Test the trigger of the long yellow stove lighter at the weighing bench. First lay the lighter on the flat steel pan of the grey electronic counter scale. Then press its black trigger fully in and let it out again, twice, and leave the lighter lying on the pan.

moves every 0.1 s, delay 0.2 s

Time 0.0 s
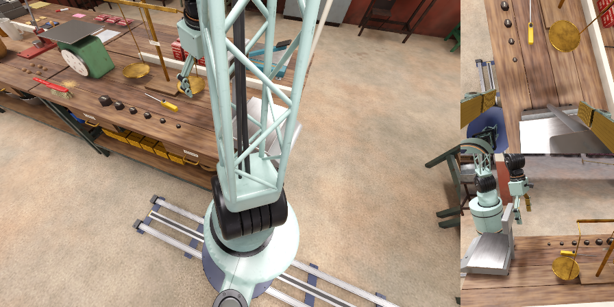C556 R475610414494597522566487574176e500439320

hold
B502500500
B508500500
B517500500
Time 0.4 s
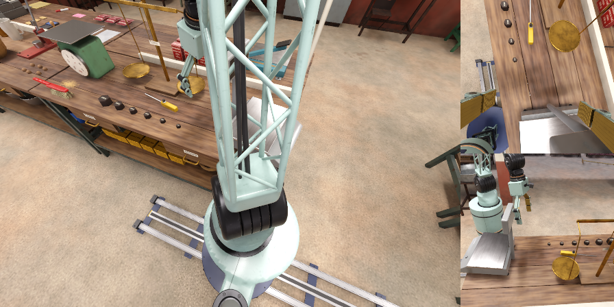C556 R475610414494597522566487574176e500439320

B526500500
B534500501
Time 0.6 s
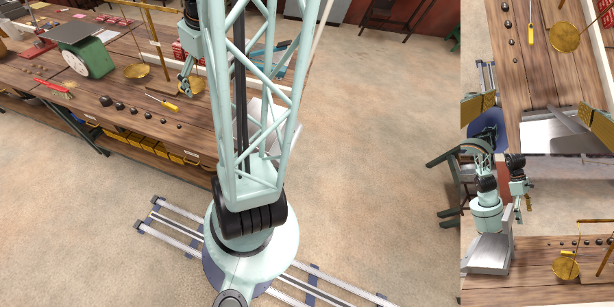C556 R475610414494597522566488574176e501439320

B542500501
B549500500
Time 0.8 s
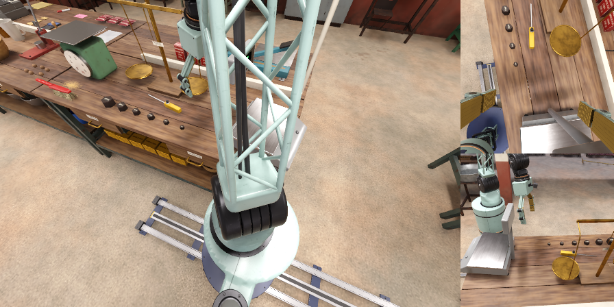C556 R475610414494597522566488574176e500439320

B554500500
B559500501
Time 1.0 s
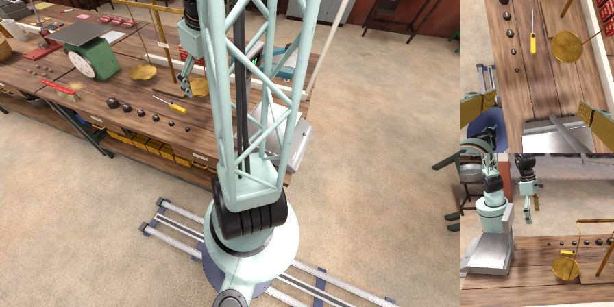C556 R475610414494597522566488574176e503439319

B563500501
B566500501
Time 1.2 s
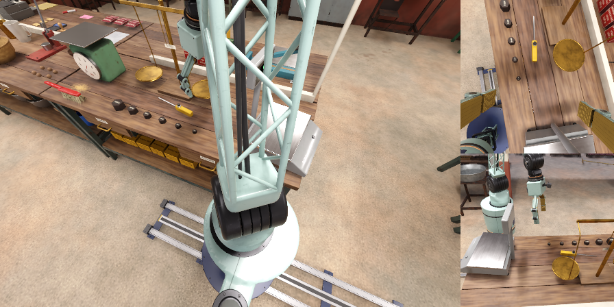C556 R475610414494597522566488574176e503439319

B568500500
B569500500
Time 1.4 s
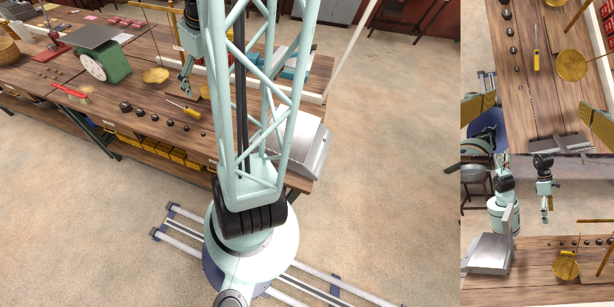C556 R475610414494597522566488574176e504439318

B568500501
B566500501
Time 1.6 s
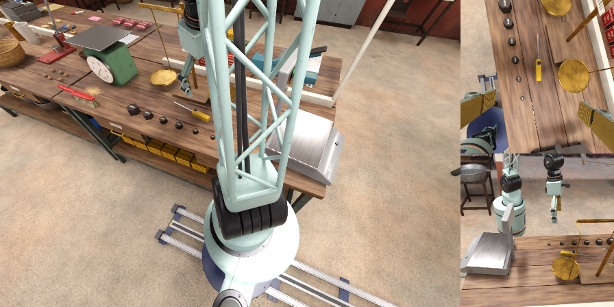C556 R475610414494597522566487574176e503439318

B564500501
B561500500
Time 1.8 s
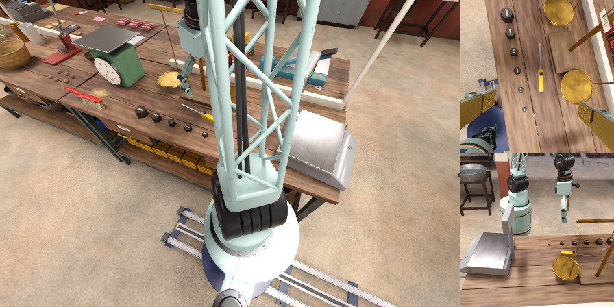C556 R475610414494597522566487574176e500439320

B556500501
B550499501
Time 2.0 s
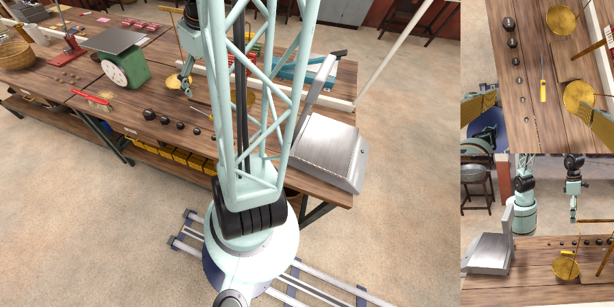C556 R475610414494597522566487574176e503439319

B544499501
B537500500
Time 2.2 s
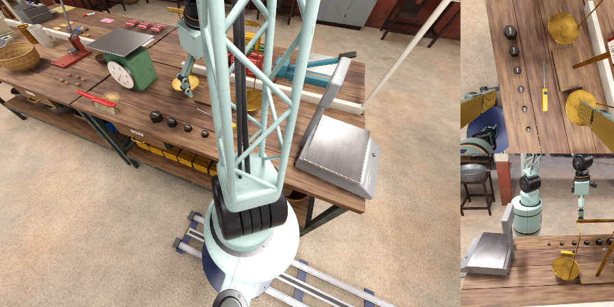C556 R475610414494597522566487574176e503439319

B529500500
B520500500
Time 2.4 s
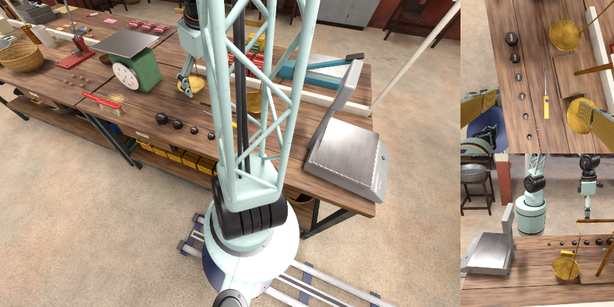C556 R475610414494597522566487574176e502439319

B511500500
hold
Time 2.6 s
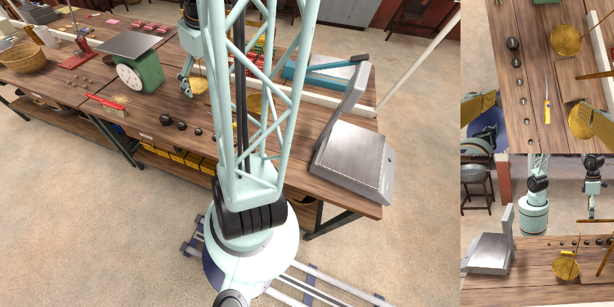C556 R475610414495597522566487574176e501439319

hold
hold
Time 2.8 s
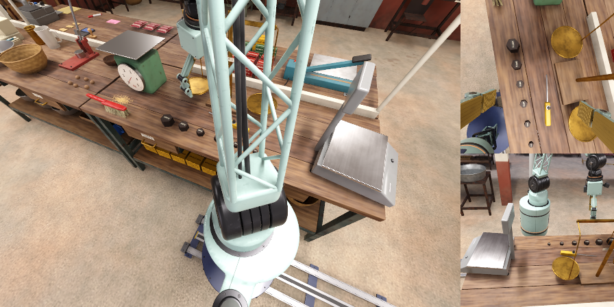C556 R475610414495597522566487574176e500439320

hold
hold
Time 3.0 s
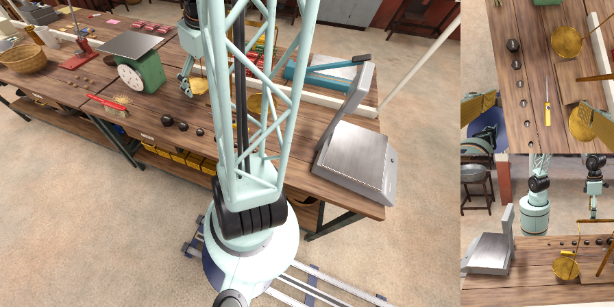C556 R475610414494597522566487574176e500439320

R503502500500500501460
R508505501499499502460
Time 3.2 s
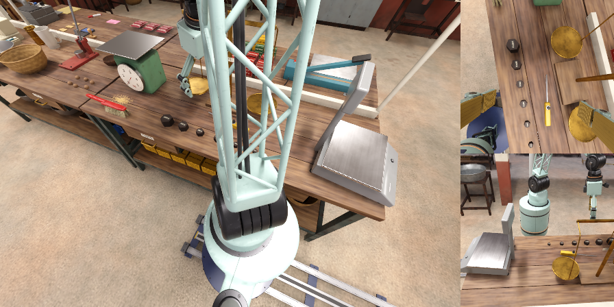C556 R475610414494597522566487574176e500439320

R516510502498498503460
R523514502498498505460
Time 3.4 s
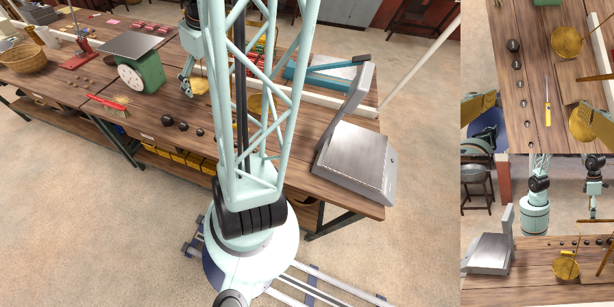C556 R476610414494597522566488574175e501439320

R528518502498498506460
R530519502498498507460
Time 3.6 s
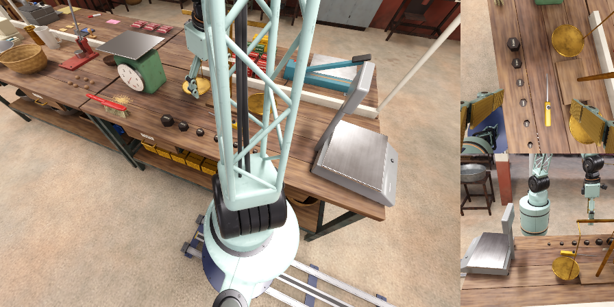C556 R480613414490598520565491575143e502439322

R530520502498497507460
R529521502499497507460
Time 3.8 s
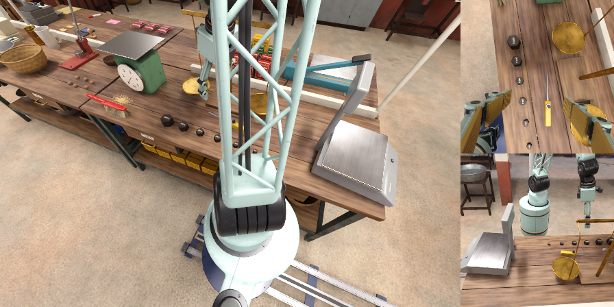C556 R486617415485597518564496576114e504440327

R528522501500497507467
R528522500500497507500
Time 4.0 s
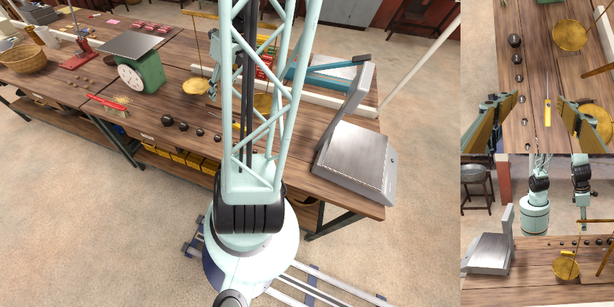C556 R492621415478596516563501578085e509442332

R528524499501497508500
R528525500503497508500
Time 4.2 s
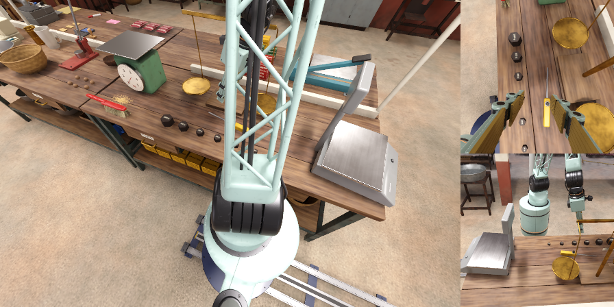C556 R498626415472595516561505579059e514444339

R528526500504497508500
R527526498506498508500
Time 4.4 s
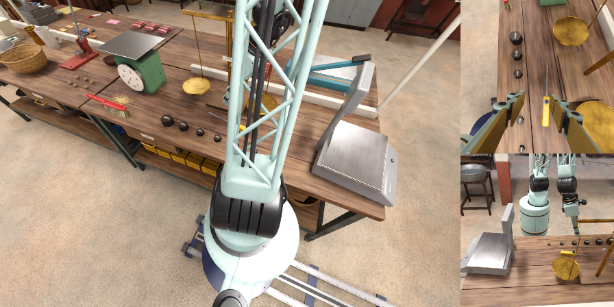C556 R504631415465592516559508580060e520447346

R527528497507498508500
R526528496508498508500
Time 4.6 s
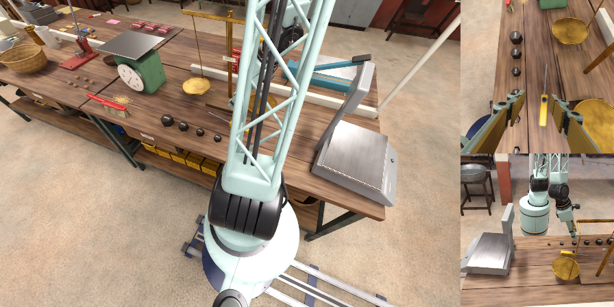C556 R508635415461590517557509582060e529451353

R526529497509499508500
R524529496510500507500
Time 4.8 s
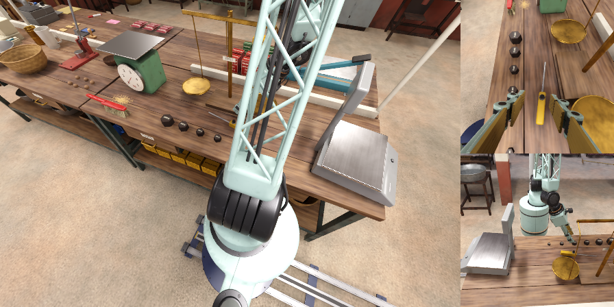C556 R515642415453585522555508583060e538456360

R520527496510500505500
R512520498508500503500
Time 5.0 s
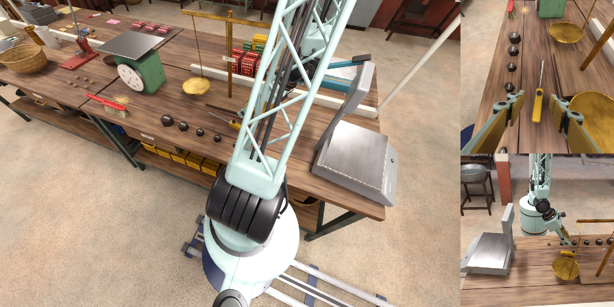C556 R521648414447580527554506584060e550463366

R503512500505500502500
R499505501
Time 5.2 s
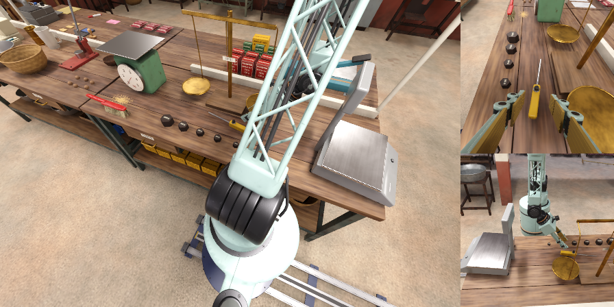C556 R524653413445577532554503584060e562470372

hold
R500500500500500499500
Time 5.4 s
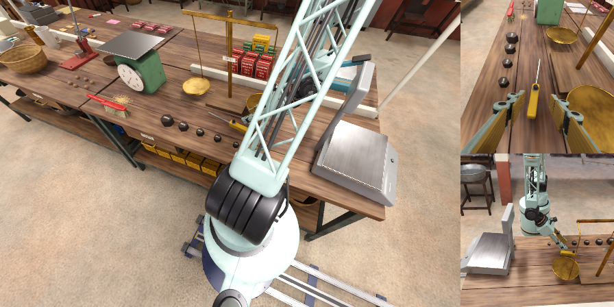C556 R525656413443574536553501585060e567475375

hold
R500500500
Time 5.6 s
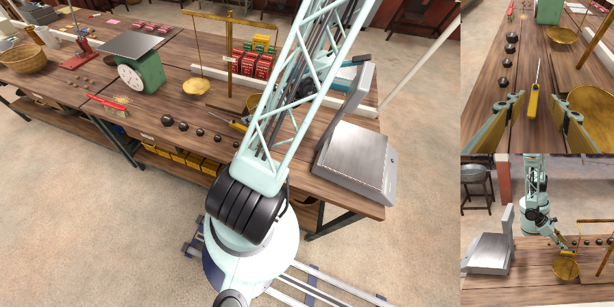C556 R525656413443574536553500584060e568475375

R499500500
R496505500500501500500
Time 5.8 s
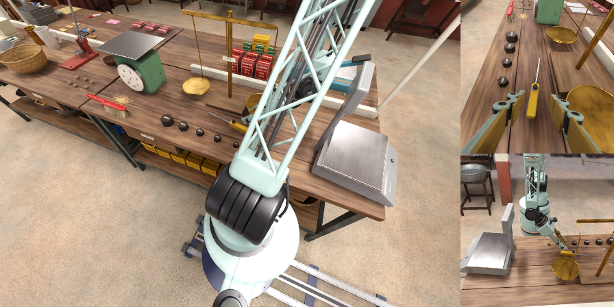C556 R525656413443574536554500584060e567475375

R492512500
R487522502
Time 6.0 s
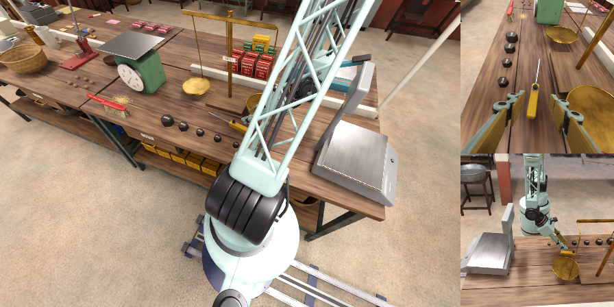C556 R525656413444574536554500584060e567475375

R483529505
R482533508
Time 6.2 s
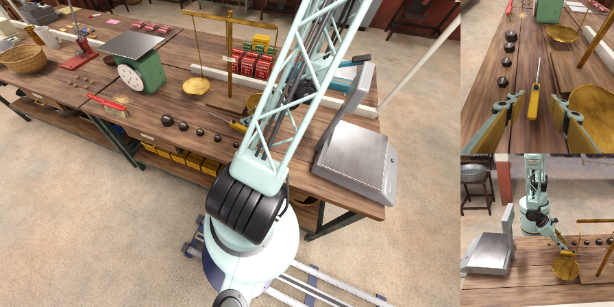C556 R523658413444574536554500584060e567477378

R483532509
R487527508
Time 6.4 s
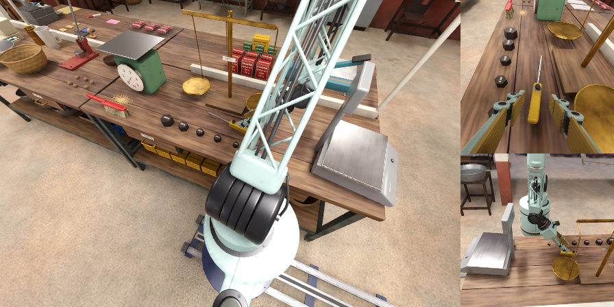C556 R519666415444574536554500584060e568483384

R490521506
R493516504
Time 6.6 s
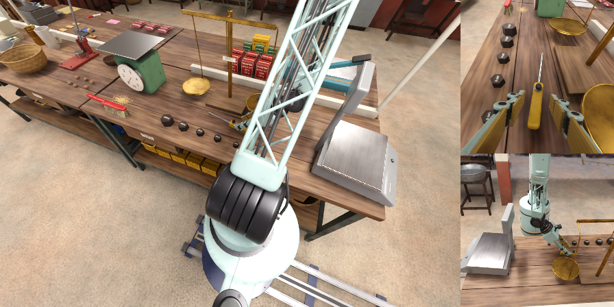C556 R516671416443574536554500584060e567490392

R494512504
R497507503
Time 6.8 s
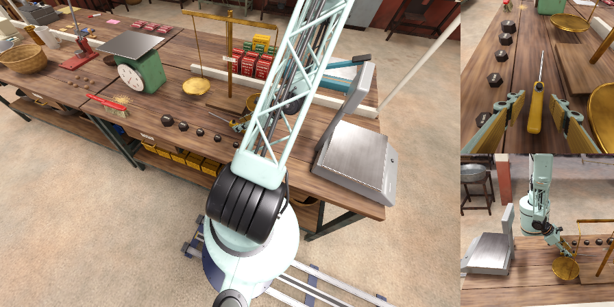C556 R513677418443574536554500584060e567495398

hold
hold
